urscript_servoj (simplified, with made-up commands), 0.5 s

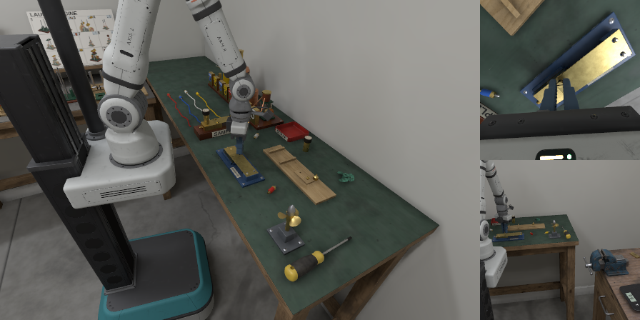R joints 8 16 138 0 25 -165, 398 -50 931, 0 0 -100, -40 -92 0, 10. Torso joints 529. Camera 199 -725 1426, 23 76 -61, 96 -27 3
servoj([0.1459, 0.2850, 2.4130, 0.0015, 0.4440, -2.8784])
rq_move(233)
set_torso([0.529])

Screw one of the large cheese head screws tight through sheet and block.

servoj([0.1454, 0.3018, 2.4144, 0.0012, 0.4255, -2.8774])
rq_move(255)
